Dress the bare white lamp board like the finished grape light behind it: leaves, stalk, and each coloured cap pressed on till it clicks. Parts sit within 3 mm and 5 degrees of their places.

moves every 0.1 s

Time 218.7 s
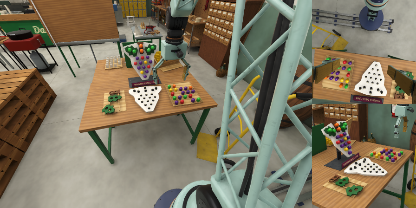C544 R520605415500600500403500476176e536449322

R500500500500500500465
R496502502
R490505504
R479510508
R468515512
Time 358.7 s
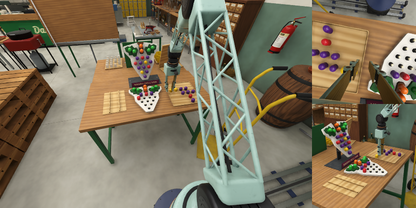C544 R532665476499600500403499476040e538502388

R556501512
R555502512
R551504511
R544506509
R533507507
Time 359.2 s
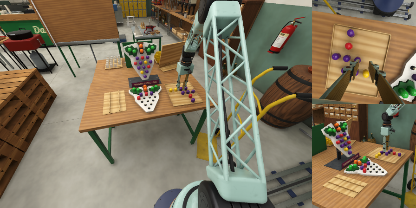C544 R559667482499600500403498476040e555507391

R521508505
R510509503
R503509501
R500507500
hold
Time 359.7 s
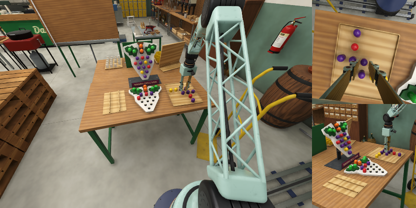C544 R565671483499600500403499476040e558511393

R500501500
hold
hold
R499506500
R499512500
R499516501
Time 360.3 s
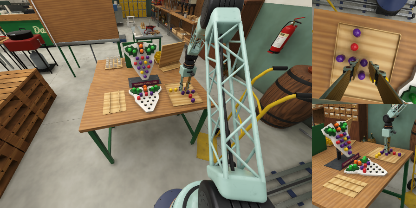C544 R565673483500600500403500476040e558512394

R500514501
R500509500
R500505499
hold
R500500500
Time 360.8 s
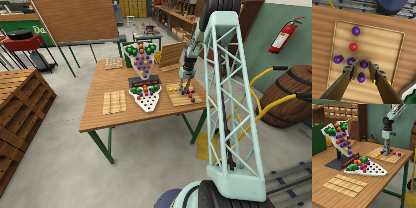C544 R565678483500600500403500476040e558514395

hold
R500500500500500500460
hold
hold
hold
hold
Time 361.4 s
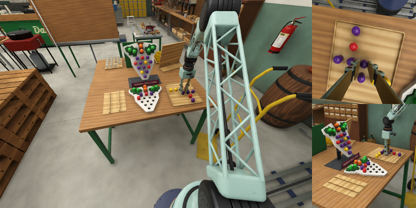C544 R565678483500600500403500476033e558514395

hold
R500489501
R499478500
R493471498
R484473496
R470476494
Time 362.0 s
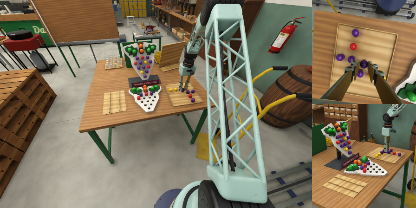C544 R562668482500600501403500476033e556508391

R458478491
R450485489
R446490487
R444496487
R444499488
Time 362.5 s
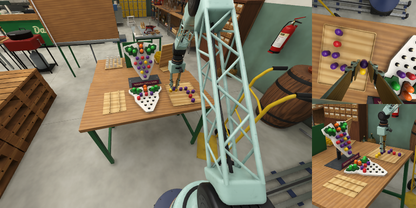C544 R539660477501600501403501476033e540500386

R445501488499500501500
R446500488
R445499488
R445499488
R445500487
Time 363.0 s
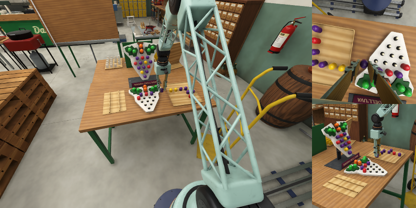C544 R508660470501600500403501476033e523498382

R445500487
R444501488
R445502488
R450504489
R457505490
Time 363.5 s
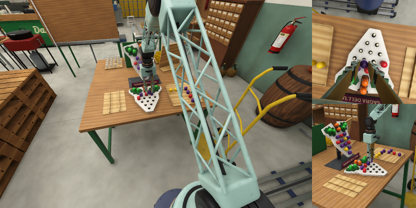C544 R479661464501600500403501476033e506499379

R468506493
R478507495
R490508498
R497509500
R501507500
